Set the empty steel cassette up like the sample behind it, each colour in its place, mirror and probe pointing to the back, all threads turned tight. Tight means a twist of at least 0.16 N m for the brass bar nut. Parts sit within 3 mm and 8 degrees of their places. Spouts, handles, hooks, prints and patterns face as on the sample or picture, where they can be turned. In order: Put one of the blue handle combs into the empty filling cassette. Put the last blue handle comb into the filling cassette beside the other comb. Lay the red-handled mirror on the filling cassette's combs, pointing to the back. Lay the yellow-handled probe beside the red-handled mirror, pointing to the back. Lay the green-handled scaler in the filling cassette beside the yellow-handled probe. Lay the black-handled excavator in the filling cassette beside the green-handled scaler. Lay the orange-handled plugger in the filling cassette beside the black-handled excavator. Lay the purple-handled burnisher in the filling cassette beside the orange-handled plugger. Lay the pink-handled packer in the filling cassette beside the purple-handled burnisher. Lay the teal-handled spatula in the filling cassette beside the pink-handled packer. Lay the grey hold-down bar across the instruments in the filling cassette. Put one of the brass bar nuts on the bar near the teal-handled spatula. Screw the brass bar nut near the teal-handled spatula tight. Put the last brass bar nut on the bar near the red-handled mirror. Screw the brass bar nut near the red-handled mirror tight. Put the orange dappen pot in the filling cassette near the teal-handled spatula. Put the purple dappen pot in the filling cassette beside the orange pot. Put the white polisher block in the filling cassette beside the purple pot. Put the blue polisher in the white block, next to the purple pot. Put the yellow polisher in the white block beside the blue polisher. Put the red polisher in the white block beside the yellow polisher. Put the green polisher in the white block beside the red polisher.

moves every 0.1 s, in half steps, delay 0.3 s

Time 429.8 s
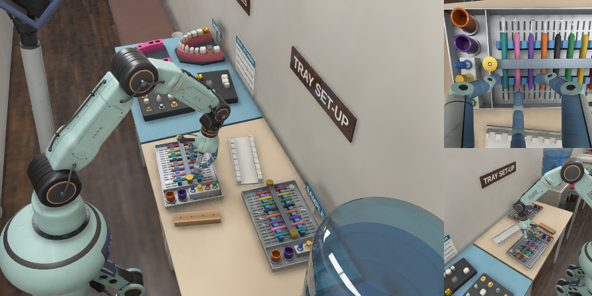C543 R473780535474596495528513595048t500459647i536521646m488507647e438660500

R502470501501498498500
R492448498502492492500
R481434495502486484500
R471426492504482478500
R465428490506480479500
R466438488507480481500
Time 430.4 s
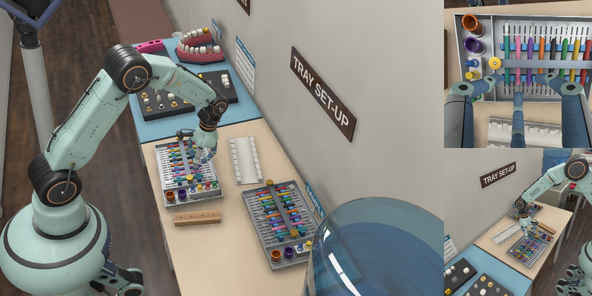C543 R471770534480598495524510597048t500459647i536521646m488507646e431652497

R468452489507482483500
R477470493506488487500
R485484496502492492500
R494494498501496496500
hold
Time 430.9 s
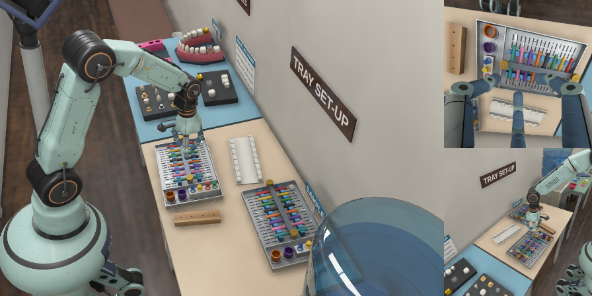C543 R464756532498600500508500600048t500459647i536521646m488507646e413639486

hold
hold
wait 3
R492510500502498501500
R484524499506492500500
R471542498513486499500
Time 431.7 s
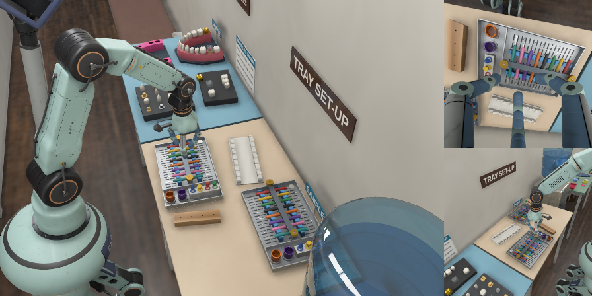C543 R463755532500600500507500600048t500459647i536521646m488507646e412638485

R459558497518480501500
R454568495522478502500
R453568497522478504500
R457562498518480503500
R463552498516482502500
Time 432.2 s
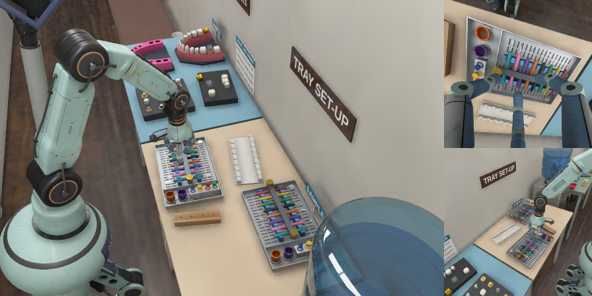C543 R455765531499599511494489599048t500459647i536521646m488507646e413638485

R476536497512488503500
R486522498508492502500
R494510500
hold
hold
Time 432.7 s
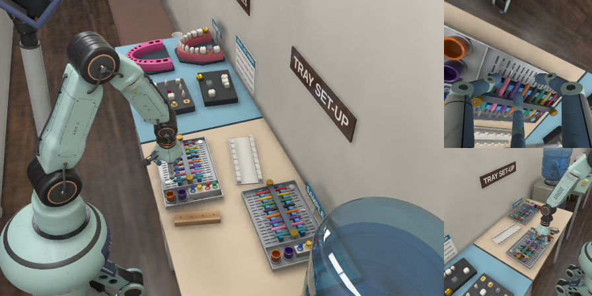C543 R446779531493597524481475595048t500459647i536521646m488507646e419642488

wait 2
Rt500503502m497501500
hold
Rt500503502
Rt500503501m497502499
Rt500505501m497502500
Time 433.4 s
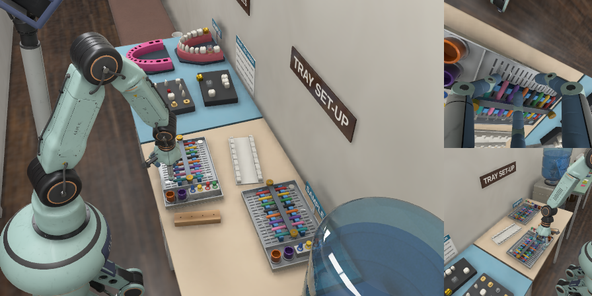C543 R445780531493596525480474594048t500461648i536521646m487508646e419642488

Rt500505500
Rt500506500m497502499
Rt500507499m497502499
Rt500506499
Rt500506499m496502500
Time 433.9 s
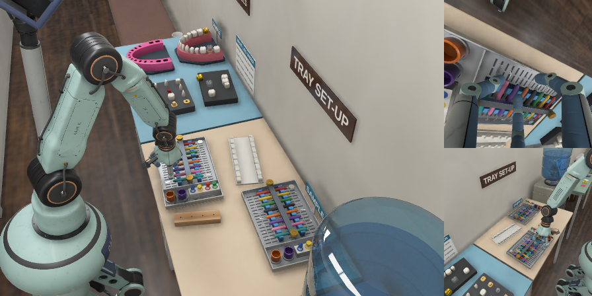C543 R445780531493596525480474594046t500467649i536521646m483510646e419642488

Rt500506500m495503501
Rt500505500m495503501
Rt500506499m495503501
R499506498t500507499m495503501
R499512496t500507498m495503500
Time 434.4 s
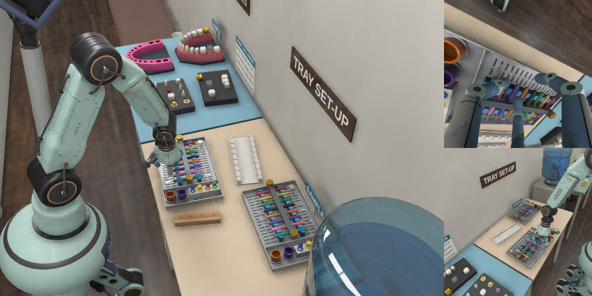C543 R445780531493596525480474594044t500477649i536521646m477513646e419642488

R501516496498500499500t500505499m496503500
R502516501m496503500
R508510502m495503500
R510504503m495502500
R508500502m495502500
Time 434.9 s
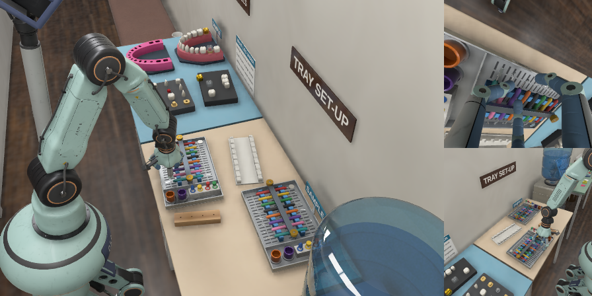C543 R445783530493597525479475594044t500486647i536521646m471517646e421644489

hold
R498494499
R496486499m499501500
R498484499
R500486500
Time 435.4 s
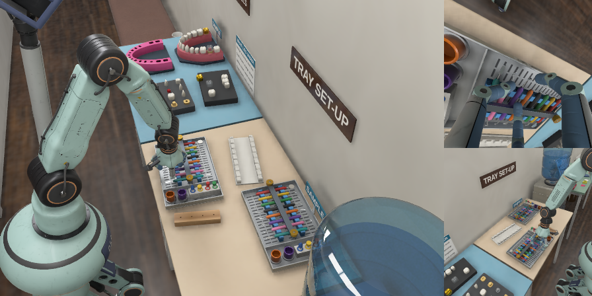C543 R447783531493597525480475595047t500486647i536521646m465520646e422644490

R500490500
hold
hold
hold
R501496484
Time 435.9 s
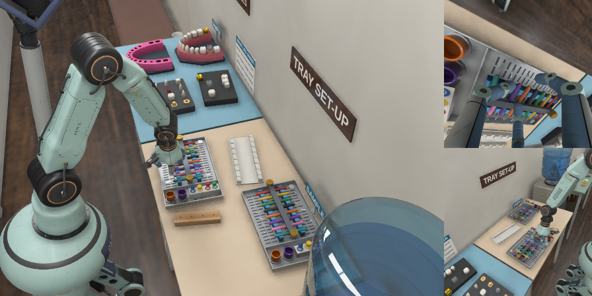C543 R446780531493597525479475594048t500486647i536521646m465520646e419642488

R502494470
R502498470502500501500
R500506477
R499506487
hold
hold
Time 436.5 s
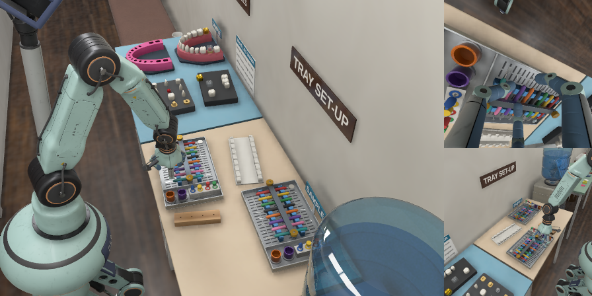C543 R447779525493596526479474594048t500486647i536521646m465520646e419641485

hold
hold
R502506501
R502510499498500501500
R502514499
R500514500500500500500
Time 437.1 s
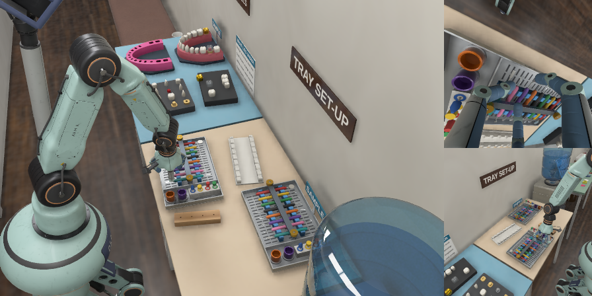C543 R447780524493596525479474594048t500486647i536521646m465520646e420642485

R502512501
R504506501
R504502501
hold
R498494499
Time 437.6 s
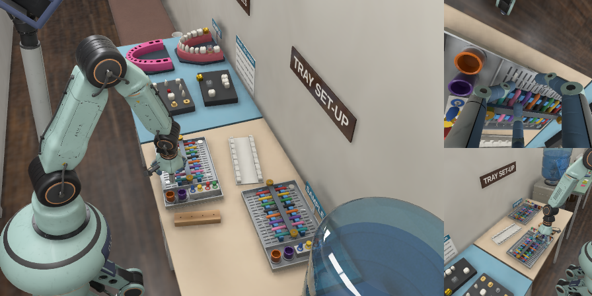C543 R447783524493597525480474594048t500486647i536521646m465520646e423643487

R496488499
R498484499
R500484500
R500490500
hold
